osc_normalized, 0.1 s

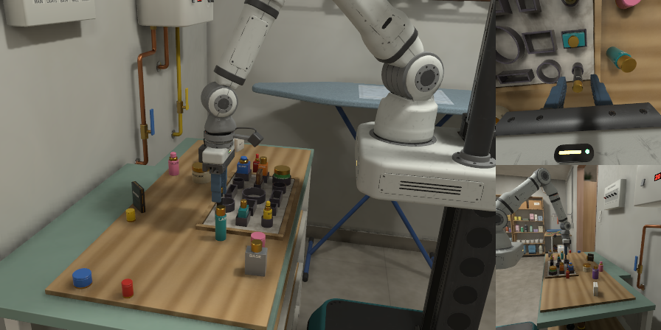R 485 234 91, 0 0 -100, 1 100 0, 38. Base. Camera 237 1168 544, 18 -91 -37, -98 -20 2

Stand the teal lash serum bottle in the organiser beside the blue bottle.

[-0.017, 0.048, 0.085, 0.000, 0.000, 0.000, 0.26, 0.000, 0.000, 0.000]
